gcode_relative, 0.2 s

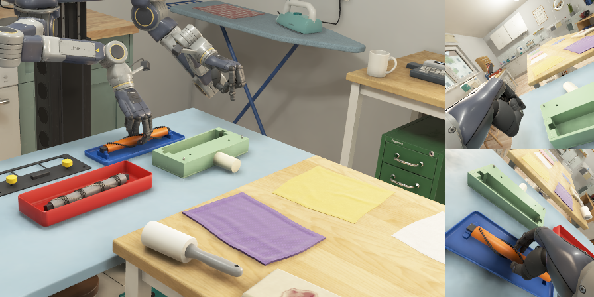R 442 -119 34, -11 0 -99, 99 5 -11, 27, tips 15 25 124, 24 67 126, 7 67 125, -10 40 64, -21 39 57. L 563 132 141, 48 -4 -87, -86 -18 -47, 0, tips 21 -44 80, 18 -48 125, 6 -43 74, -10 -40 66, -23 -38 60. Base. Camera 1862 -1254 768, -64 67 -38, 70 71 7

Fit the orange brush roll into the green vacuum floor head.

T1 G91 G1 X-0.1 Y0.0 Z7.0 A0.0 B0.0 C0.0 S12.0
T1 M100 (thumb) 0.1 1.9 -0.3
T1 M100 (index) -0.9 -1.8 -0.2
T1 M100 (middle) -0.4 -1.3 -0.4
T1 M100 (ring) 0.1 -0.1 -2.6
T1 M100 (little) 0.5 -0.2 -1.3
